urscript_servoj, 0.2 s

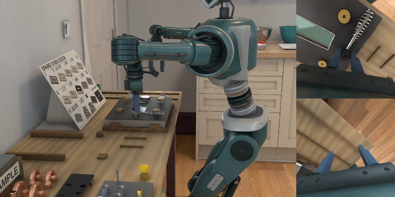R joints 74 67 -69 109 -94 97 67, 425 -330 127, 1 0 -100, -44 -90 -1, 70. L joints 102 50 -110 129 89 -76 -76, 341 173 86, -1 -1 -100, -45 89 -1, 27. Torso joints 393. Base. Camera -224 1559 558, 33 -90 -28, -94 -34 -2
servoj([1.2919, 1.1742, -1.2106, 1.9022, -1.6422, 1.6943, 1.1637]) # right
rq_move(94) # right
servoj([1.7720, 0.8805, -1.9246, 2.2465, 1.5605, -1.3261, -1.3275]) # left
rq_move(192) # left
set_torso([0.393])
set_base([0.000, 0.000, 0.0000])

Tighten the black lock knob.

servoj([1.2903, 1.1717, -1.2120, 1.8994, -1.6440, 1.6926, 1.1631]) # right
servoj([1.7631, 0.8772, -1.9220, 2.2382, 1.5469, -1.3372, -1.8624]) # left
rq_move(213) # left
set_torso([0.394])
set_base([0.000, 0.000, -0.0001])
